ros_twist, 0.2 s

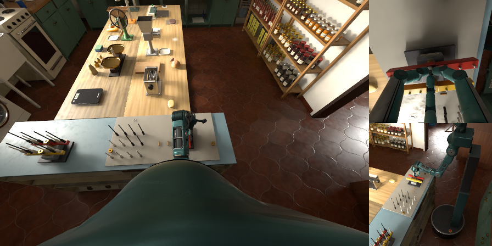R 511 -67 113, 1 0 -100, -76 65 -1, 10, tips 0 -13 151, 11 7 151, -12 7 151. Base. Camera 99 -7 863, 53 -5 -85, -10 -100 0

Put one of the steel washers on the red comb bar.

twist: {linear: {x: 0.000, y: 0.000, z: 0.052}, angular: {x: 0.00, y: 0.00, z: 0.00}}
gripper: {position: 0.020}
thumb: {thumb_x: 0.000, thumb_y: -0.045, thumb_z: 0.005}
index: {index_x: 0.040, index_y: 0.025, index_z: 0.010}
middle: {middle_x: -0.045, middle_y: 0.025, middle_z: 0.010}
cmd_vel: {linear: {x: 0.000, y: 0.000}, angular: {z: 0.00}}
